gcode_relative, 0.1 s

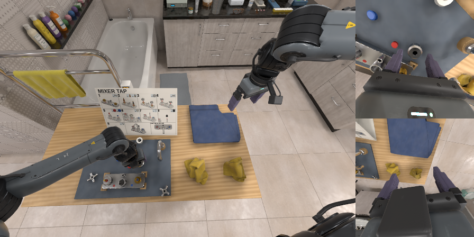R 421 -372 1204, 0 0 -100, 0 -100 0, 94. L 428 118 915, 0 0 -100, 2 -100 0, 60. Base. Camera 221 -23 1635, 46 -17 -87, -35 -94 0

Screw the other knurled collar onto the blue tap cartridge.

T2 G91 G1 X0.3 Y0.1 Z-7.7
